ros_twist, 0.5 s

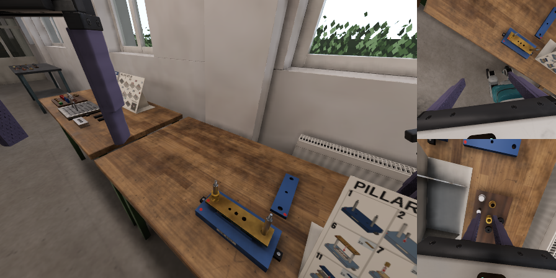R 402 -548 153, 1 1 -100, 81 -59 0, 34. L 327 178 429, 0 0 -100, 0 -100 0, 128. Base. Camera 159 -2 529, 84 -2 -55, -2 -100 0

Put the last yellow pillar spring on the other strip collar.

right_twist: {linear: {x: -0.025, y: -0.071, z: -0.095}, angular: {x: -0.01, y: 0.00, z: 0.00}}
right_gripper: {position: 0.034}
left_twist: {linear: {x: 0.000, y: 0.000, z: 0.000}, angular: {x: 0.00, y: 0.00, z: 0.00}}
left_gripper: {position: 0.128}
cmd_vel: {linear: {x: 0.000, y: 0.000}, angular: {z: 0.000}}
